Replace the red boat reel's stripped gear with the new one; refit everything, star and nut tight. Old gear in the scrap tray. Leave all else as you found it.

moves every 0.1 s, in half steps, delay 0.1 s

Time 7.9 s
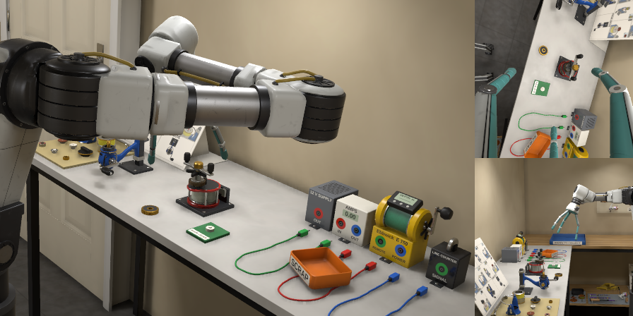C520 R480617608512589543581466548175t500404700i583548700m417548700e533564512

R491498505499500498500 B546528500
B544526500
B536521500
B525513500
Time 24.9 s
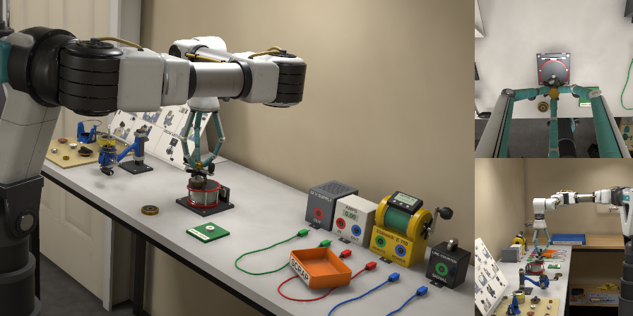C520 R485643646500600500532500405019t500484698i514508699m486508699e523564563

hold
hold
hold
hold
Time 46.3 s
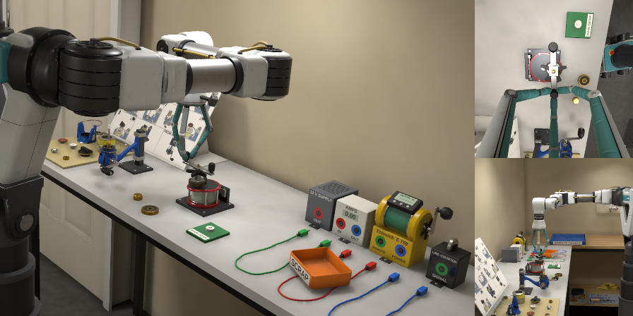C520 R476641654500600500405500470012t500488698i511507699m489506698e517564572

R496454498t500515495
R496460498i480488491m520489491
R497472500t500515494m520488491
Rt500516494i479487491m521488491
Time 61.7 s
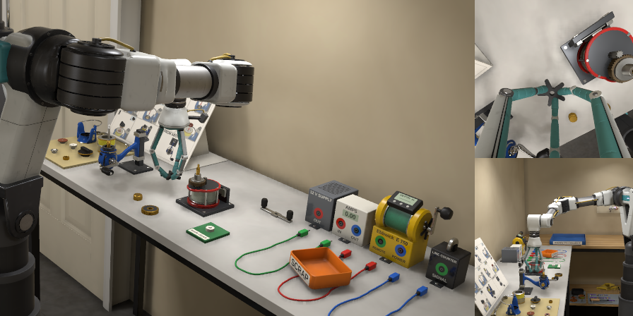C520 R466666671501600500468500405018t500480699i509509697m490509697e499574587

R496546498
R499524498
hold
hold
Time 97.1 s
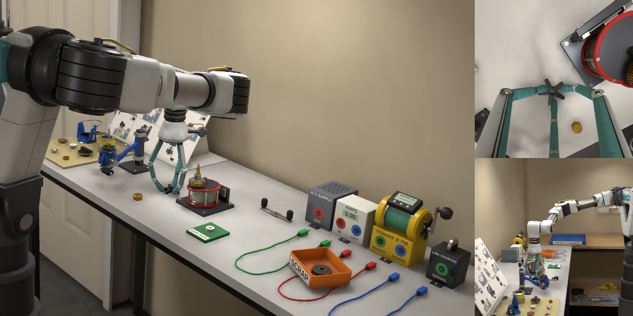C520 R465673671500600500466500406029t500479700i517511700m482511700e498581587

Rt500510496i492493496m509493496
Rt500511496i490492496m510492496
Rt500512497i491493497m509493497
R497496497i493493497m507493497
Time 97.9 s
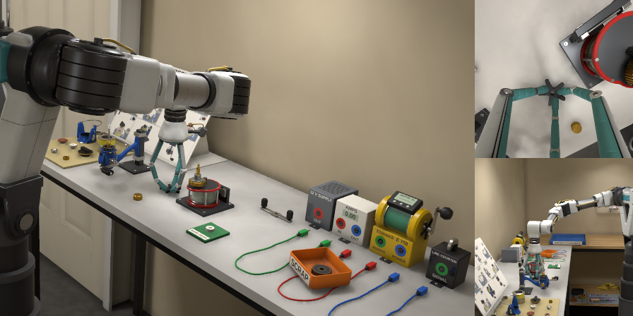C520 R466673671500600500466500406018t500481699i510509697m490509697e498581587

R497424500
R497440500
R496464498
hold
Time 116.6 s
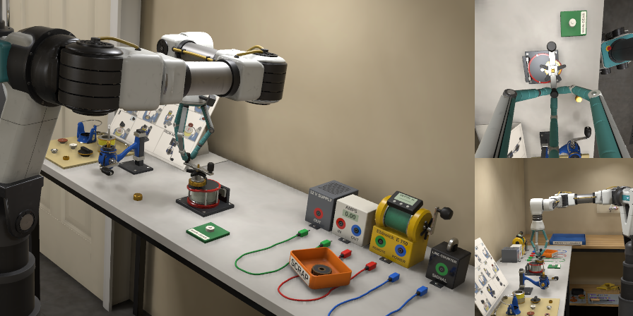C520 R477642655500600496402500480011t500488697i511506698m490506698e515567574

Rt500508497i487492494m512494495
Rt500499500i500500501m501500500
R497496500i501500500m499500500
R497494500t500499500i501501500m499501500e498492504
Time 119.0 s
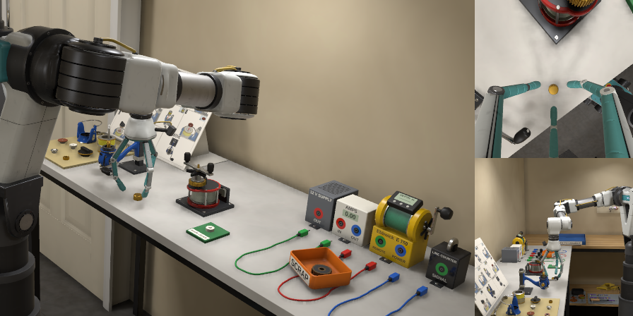C520 R445668653500600500454500411065t500461699i534520700m466519699e503580583

hold
hold
R497512500t500505500i495497500m505498500
R497526500t500511500i490494500m509495500
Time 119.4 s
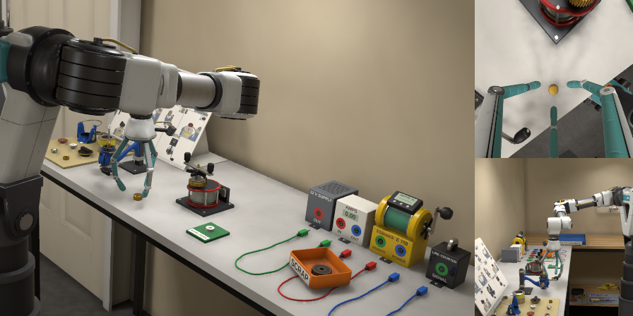C520 R445668653500600500454500411065t500461699i534520700m466519699e503580583

R497530500t500512500i489494500m510494500
R497524500t500512500i489494500m510494500
R499514498t500512500i489494500m510494500
Rt500510500i495497500m510494500
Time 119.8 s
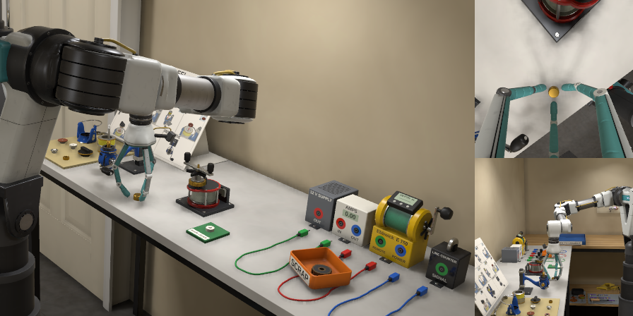C520 R445672653500600500454500411035t500477699i520512700m479512699e502582583

Rt500505500i495497500m504498500
Rt500501500i499499500
Rt500504498i493496498m505497498
Rt500508497i490494496m510494496
R497494500t500506498i492495497m508496498
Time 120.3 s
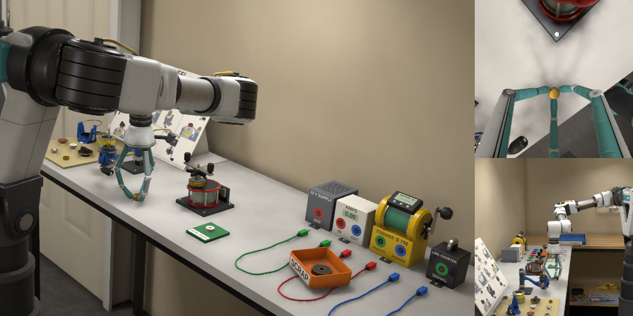C520 R445673653500600500454500411022t500484699i515509700m485509699e502583583

R497488500t500506498i491494496m508495497
R497472500i491495497
R497458500
R497438500
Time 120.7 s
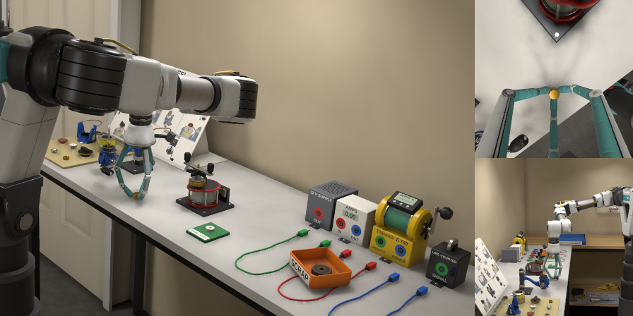C520 R445672653500600500454500411020t500484699i514508699m485508699e502582583

R497426500
R497440500
hold
R497486500498500501500
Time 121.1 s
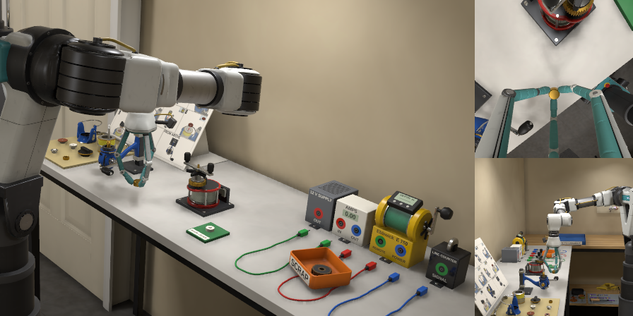C520 R445662653500600500454500411020t500485699i514509699m485508699e504577583

hold
hold
hold
R499462498500486500500t500508498i490493496m510494496
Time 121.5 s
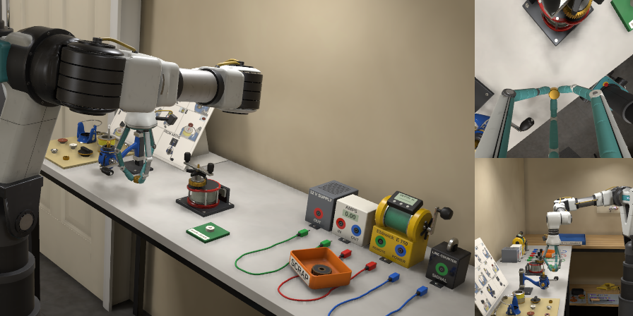C520 R445660653500600500454500411020t500485699i514509699m485508699e504576583

R499424498500470500500m511494496e510454499
R506386498502452499500e516430497
R519374494500442500500i489493496
R555388490500434500500
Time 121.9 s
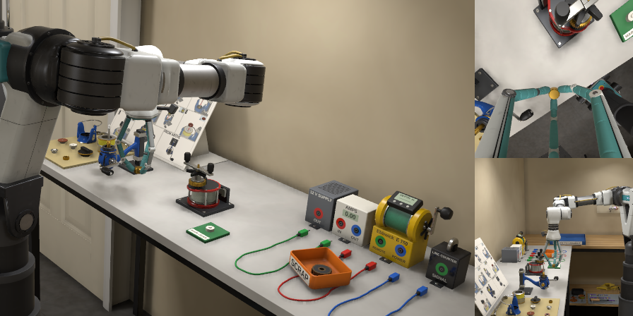C520 R445651653500600500467500406020t500485699i514508699m486508699e505570583

R588412486500430500500
R615444481500432500500
R629470480500438500500
R635488477499442498500e558492430
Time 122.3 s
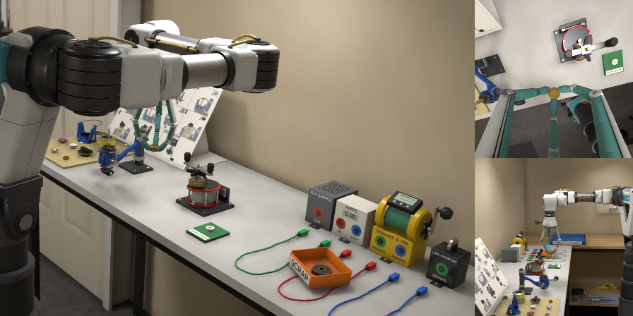C520 R457635651500600501504501400020t500485699i514508699m486508699e512562577

R631498478499446498500e551494433
R608510482499456498500
R578524487499468498500i489494496m510493497
R545534491499480498500
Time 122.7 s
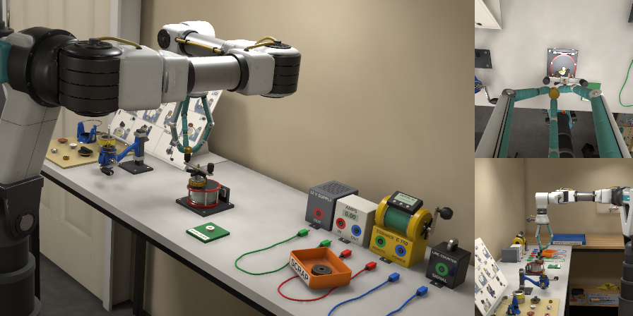C520 R479634648500600500534500406020t500485699i514508699m486508699e521561566

R520534496
R504528499
R497522500
R497514500
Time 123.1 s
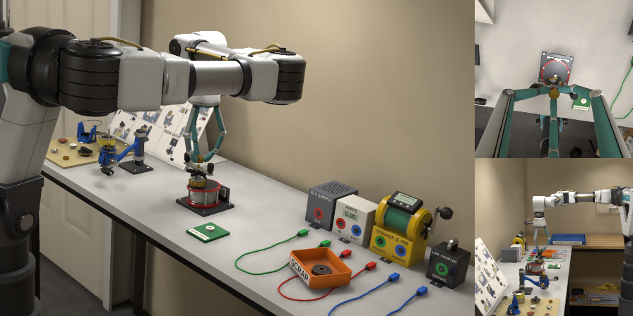C520 R485640647500600499542499409020t500485699i514508699m485508699e523564563

R497510500
R497506500502504499500
R497504500502516499500
R499500498500554500500
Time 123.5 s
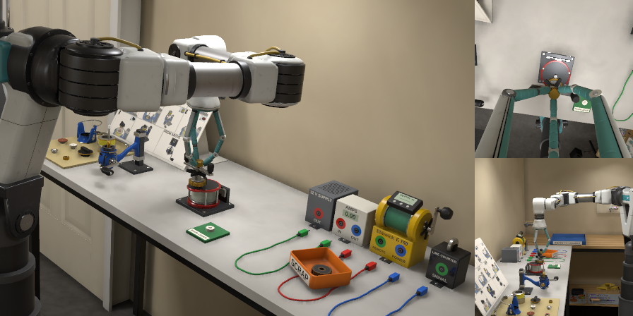C520 R485642647500600500542499409020t500485699i514508699m485508699e523565564

R499498498500594500500e503500495
R499498498500624500500
R499498498500638500500t500509497i489493496m512492495
R500498497500642500500t500508497m511493495
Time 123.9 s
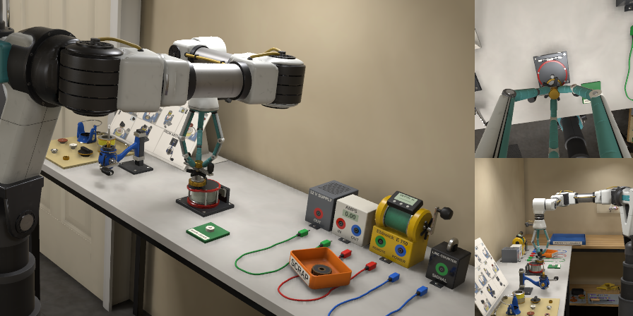C520 R485643647500600500501500400020t500485699i514508699m485508699e523565563

R500496497502644499500e502508496
R499496496502644499500
R497496497500644500500m512492496e502504496
R497496497500644500500t500510497i487492495m513491495
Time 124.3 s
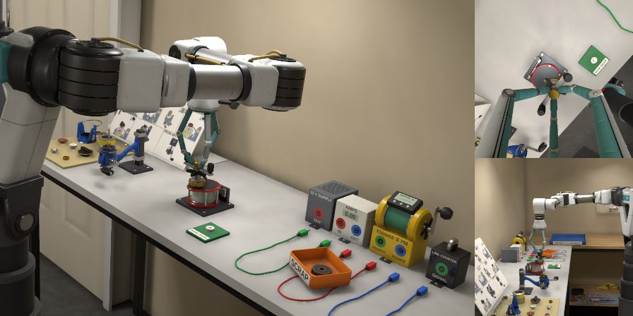C520 R485643646500600500429500430020t500485698i514508699m485508699e523567563

R497496497500644500500t500511497i485491494m515490494
R497498497500644500500t500512497i484491494m516489494e500506500
R497498497500646500500
R496496495500646500500
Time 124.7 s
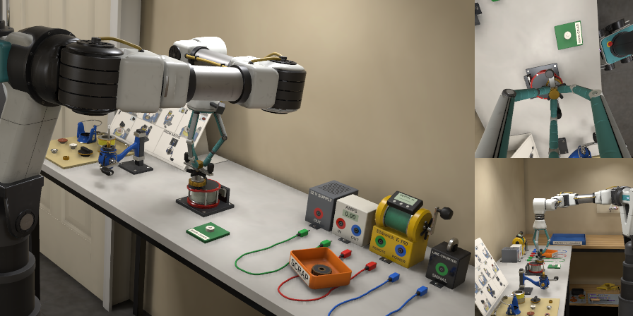C520 R485643646500600500400500504019t500485699i514508699m485508699e523568562

R495498497500646500500t500509497i487492495m513491495e500506500
R496498498500644500500t500507498i490494496m511492496
R496498498500644500500t500508497i488492495m513491495
R496498498500644500500t500507498i489493496m511492496
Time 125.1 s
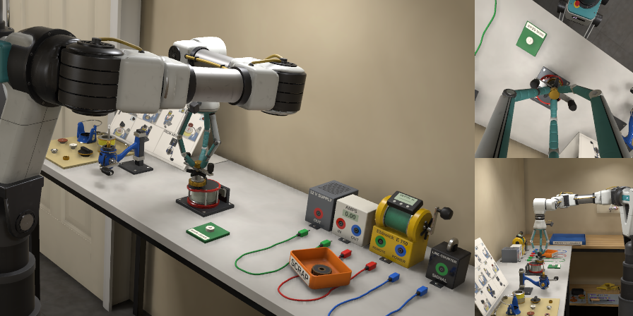C520 R485643646500600500434500576019t500485699i514508699m485508699e523568562

R494498500500644500500e498506501
R494496500500644500500t500508497i487493495m513491495
R494498500500644500500t500510497i486492495m514490495
R494498500500646500500t500511496i485491494m515489493
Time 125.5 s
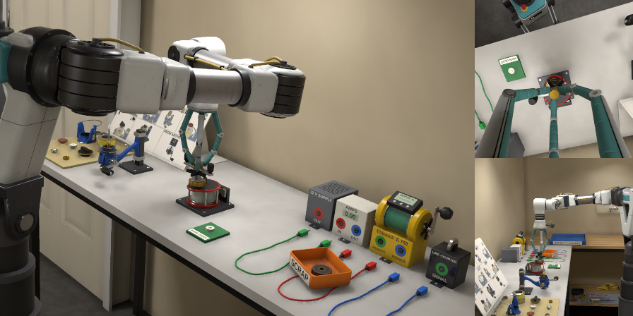C520 R485643646500600500510500600019t500485699i514508699m485508699e523570562

R496498501500646500500i484491493m516489493e498508501
R496498501500644500500t500507498i490494496m511492496
R496496501500644500500t500508498i487493496m512491496
R497496500500644500500t500507498i489494496m511492496
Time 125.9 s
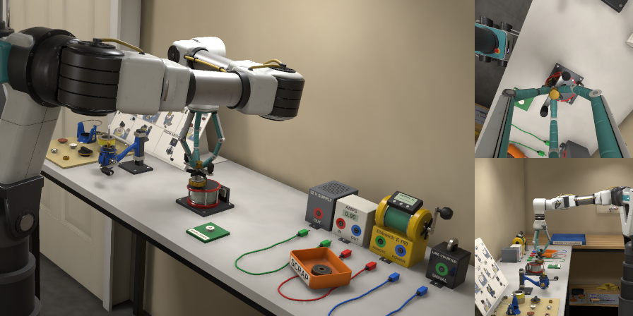C520 R485643646500600500579500561019t500485698i514508699m485508699e523571563

R498498501500644500500e499510498
R498498501502644499500i489494496
R498498501502638499500
R497498500500600500500
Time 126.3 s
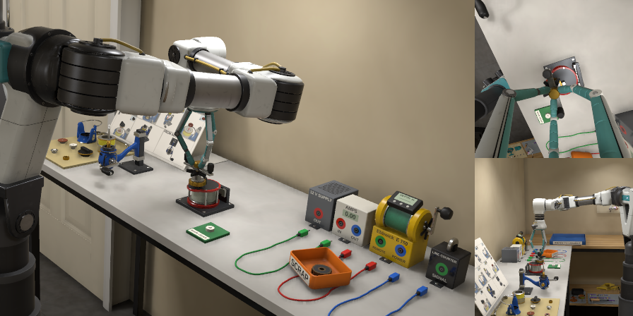C520 R485643647500600500599500485020t500485699i514508699m485508699e522573563

R497498500500556500500
hold
hold
hold
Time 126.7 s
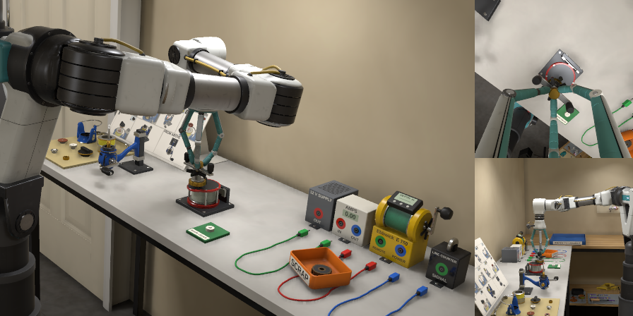C520 R485643647500600500583500444020t500485699i514508699m485508699e522574563

hold
R497496500t500504499i495497498m506496498
R497494500500494500500t500499500i500500501m500500501
R499492498500454500500i501500500m499500500e505488496
R497490497500410500500t500498500i501501500m499501500e506482495
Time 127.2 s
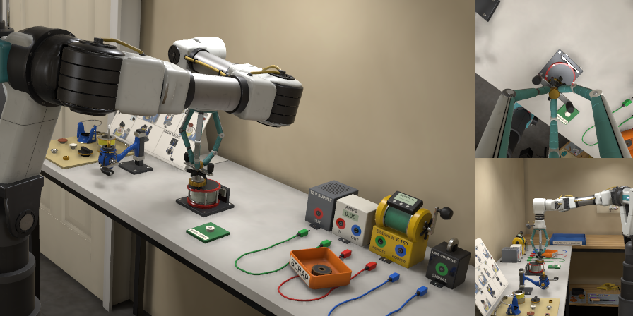C520 R485643647500600500584500446022t500484699i515509700m484509700e522574563

R497490497500376500500t500498500i502501499m499501499
R497492497500362500500
R499496498500356500500t500499500
R499496498500354500500t500498500
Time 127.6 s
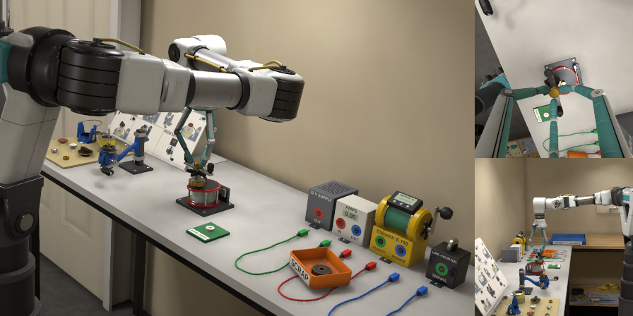C520 R485642646500600500600500510026t500481699i517510699m483510699e523572563

R499496498500354500500i501500501m499501501e503488497
R497496500500354500500
R497498500500354500500
R497498500500354500500
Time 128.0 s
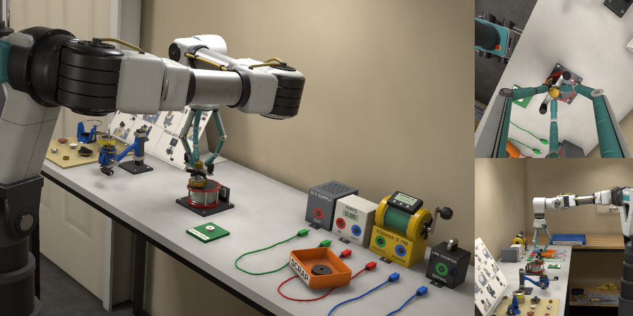C520 R485642646500600500561500580029t500480699i518510700m482511700e523570563

R497498500500354500500e502490499
R497498500500352500500
R496498498500352500500
R496498498500354500500
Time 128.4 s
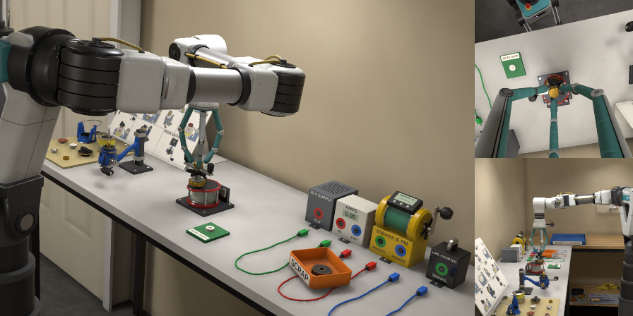C520 R485642646500600500482500598029t500480699i518510700m482511700e523569563

R497496500500354500500e502492499
R499496498500354500500
R497496500500352500500
R497498500500352500500e502492499
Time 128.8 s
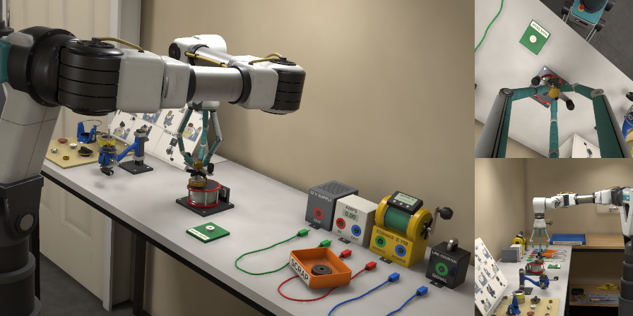C520 R485642646500600500416500554029t500480699i518510700m482511700e523568563

R497498500500354500500
R497498500500354500500
R497498500500354500500
R497498500500354500500e503494495
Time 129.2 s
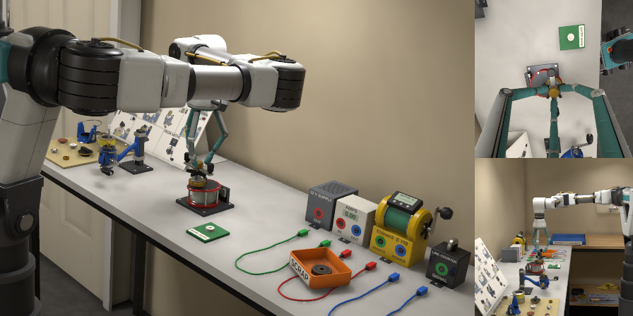C520 R485642646500600499403500474029t500480699i518510700m482511700e523567563

R497500500500354500500
R497500497502352499500
R497502497500352500500e503494495
R497502497500352500500
